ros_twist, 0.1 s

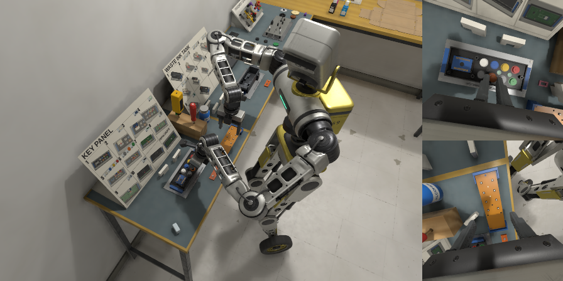R 277 -108 962, 0 0 -100, -82 57 0, 74. L 460 23 910, 28 -20 -94, -58 -82 0, 15. Base. Camera 519 721 1960, -12 -61 -78, -99 16 2

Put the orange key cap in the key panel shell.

right_twist: {linear: {x: 0.000, y: 0.000, z: 0.000}, angular: {x: 0.00, y: 0.00, z: 0.00}}
right_gripper: {position: 0.074}
left_twist: {linear: {x: -0.004, y: 0.004, z: -0.061}, angular: {x: 0.00, y: 0.00, z: 0.00}}
left_gripper: {position: 0.009}
cmd_vel: {linear: {x: 0.000, y: 0.000}, angular: {z: 0.00}}
